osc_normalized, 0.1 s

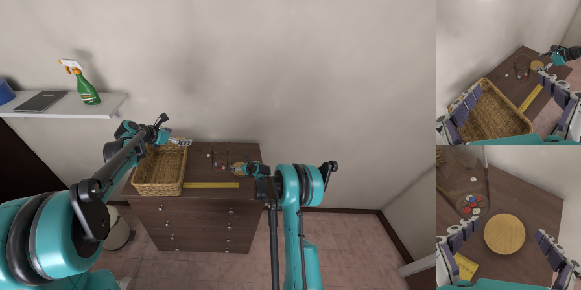R 780 -106 53, 71 26 -65, 34 -94 0, 115. L 688 193 340, 66 -47 -59, -58 -81 0, 116. Camera 59 4 872, 73 3 -68, 4 -100 0

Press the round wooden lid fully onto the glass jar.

[0.000, 0.001, -0.038, 0.000, 0.000, 0.000, -0.99, 0.000, 0.000, 0.000, 0.000, 0.000, 0.000, -1.00]
